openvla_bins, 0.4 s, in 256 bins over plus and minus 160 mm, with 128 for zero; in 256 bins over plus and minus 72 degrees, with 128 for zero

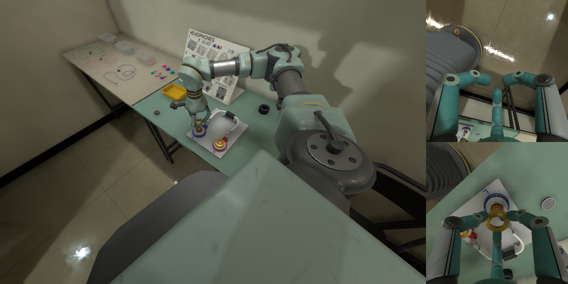R -69 -96 664, 0 56 83, 24 -80 55, 37, tips 0 -26 146, 24 14 146, -22 13 146. L -469 296 260, 0 57 82, -96 23 -16, 22, tips 0 19 133, 17 -10 132, -17 -9 133. Base. Head -41 55. Camera 583, 0 -57 -82

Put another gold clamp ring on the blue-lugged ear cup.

127 133 134 128 128 128 41 128 128 128 128 128 128 128 128 128 128 128 128 128 128 128 40 128 128 128 128 128 128 128 128 128 128 128 128 128 128
